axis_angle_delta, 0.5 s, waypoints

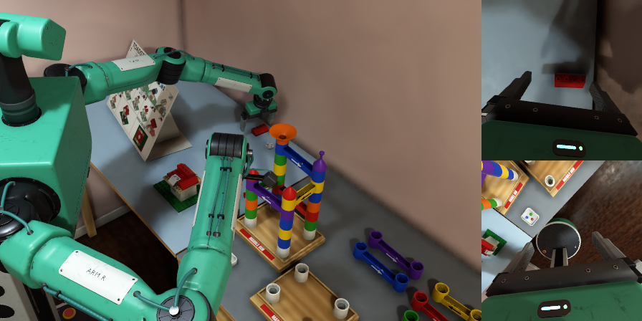R 484 -130 368, 0 0 -100, 0 -100 0, 110. L 645 668 45, -10 23 -97, 92 38 -1, 110. Base. Camera 436 -921 1234, 7 75 -65, 100 -8 2

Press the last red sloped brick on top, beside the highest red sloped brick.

right position: 0.0 0.0 0.0; rotation: 0.78 -0.62 0.02 0.1
left position: 0.0 0.0 -2.7
base: 0.0 0.0 0.0
